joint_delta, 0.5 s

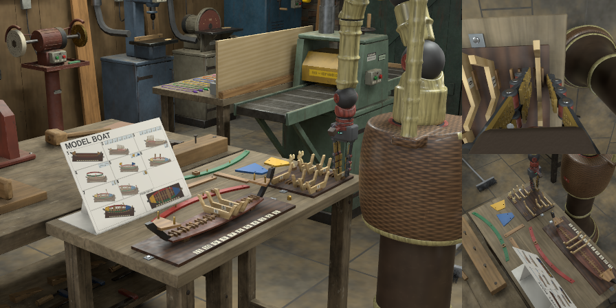R joints 23 25 48 104 5 2 61, 382 -148 31, 0 0 -100, -100 -2 0, 26. Torso joints 413. Camera -837 1945 828, 62 -73 -29, -77 -64 0

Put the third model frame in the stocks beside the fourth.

R500504494503491500509474
